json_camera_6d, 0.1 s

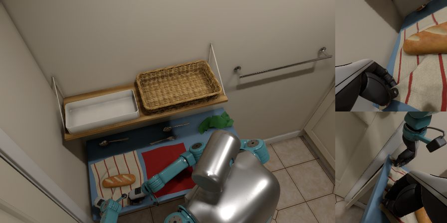R -164 484 1371, -1 61 79, -100 2 -3, 0, tips 16 44 121, 21 56 123, 4 57 123. L -335 514 1354, 2 61 79, 88 37 -31, 0, tips 16 -43 121, 21 -57 123, 4 -58 124. Base. Camera 1386, -3 -61 -79
{"right": {"position": [-0.164, 0.484, 1.371], "rotation": [0.033, 0.789, -0.614, -0.999, 0.019, -0.029], "gripper": 0.000, "thumb": [0.016, 0.044, 0.121], "index": [0.021, 0.056, 0.123], "middle": [0.004, 0.057, 0.123]}, "left": {"position": [-0.335, 0.514, 1.354], "rotation": [0.479, -0.702, 0.527, 0.878, 0.369, -0.307], "gripper": 0.000, "thumb": [0.016, -0.043, 0.121], "index": [0.021, -0.057, 0.123], "middle": [0.004, -0.058, 0.124]}, "base": [0.000, 0.000, 0.000]}

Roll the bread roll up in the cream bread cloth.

{"right": {"position": [-0.165, 0.486, 1.375], "rotation": [0.032, 0.789, -0.614, -0.999, 0.021, -0.025], "gripper": 0.000, "thumb": [0.017, 0.051, 0.118], "index": [0.021, 0.050, 0.121], "middle": [0.004, 0.056, 0.122]}, "left": {"position": [-0.334, 0.518, 1.357], "rotation": [0.480, -0.702, 0.527, 0.877, 0.365, -0.313], "gripper": 0.000, "thumb": [0.016, -0.049, 0.119], "index": [0.021, -0.052, 0.122], "middle": [0.004, -0.055, 0.123]}, "base": [0.000, 0.000, 0.000]}
